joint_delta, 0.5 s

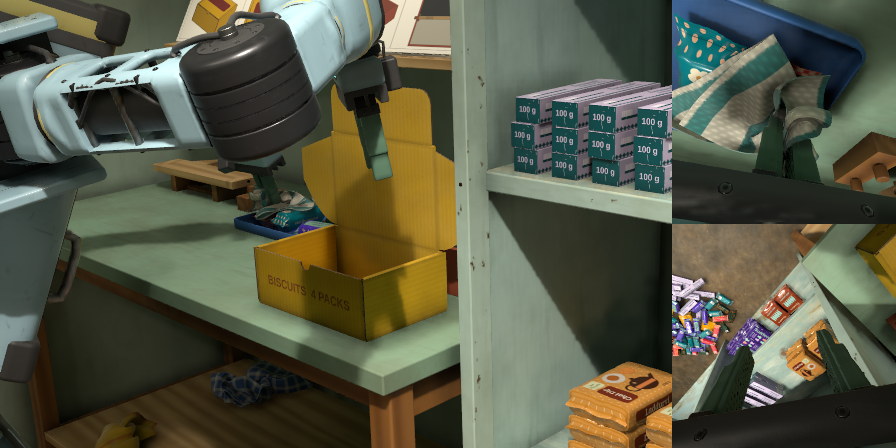R joints 123 67 -81 124 -86 101 -106, 413 -322 284, 16 -6 -98, 30 95 -1, 60. L joints 57 59 -35 90 51 -77 41, 547 496 53, 33 14 -93, -40 92 0, 5. Torso joints 444. Base. Camera -43 -1343 521, 35 90 -26, 92 -38 -6

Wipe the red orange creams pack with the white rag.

R501499501500501501501500 L524471498446494497467498 B500500500
